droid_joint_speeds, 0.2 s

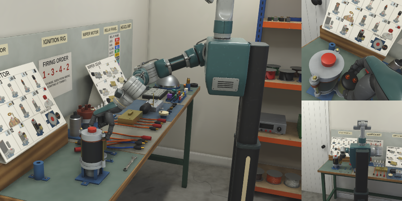R joints 69 -9 -88 84 29 -88 108, 498 278 138, 6 28 -96, 98 -18 0, 40, tips 15 17 124, 23 73 125, 7 72 125, -10 43 56, -22 42 51. Torso joints 785. Base. Camera 178 1515 656, 10 -95 -28, -99 -12 4

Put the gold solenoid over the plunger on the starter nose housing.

[-0.10, 0.01, -0.07, -0.04, -0.09, 0.08, 0.02, 0.73, 0.000, 0.000, 0.000, 0.000, 0.000, 0.000, 0.000, 0.000, 0.000, 0.000, 0.000, 0.000, 0.000, 0.000, 0.000, -0.002, 0.000, 0.000, 0.00]
